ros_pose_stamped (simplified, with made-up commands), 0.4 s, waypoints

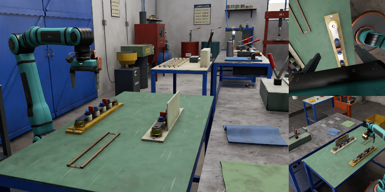R 435 -107 187, 0 0 -100, -100 -9 0, 110. Base. Camera 1164 -1110 429, -38 89 -24, 92 39 -2
pose: {position: {x: 0.4345, y: -0.1066, z: 0.1874}, orientation: {x: 0.738, y: -0.675, z: 0.001, w: 0.000}}
gripper: {position: 0.1099}
base: {forward: 0.0000, left: 0.0000, turn_left: 0.000}

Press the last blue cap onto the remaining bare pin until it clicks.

finished: true
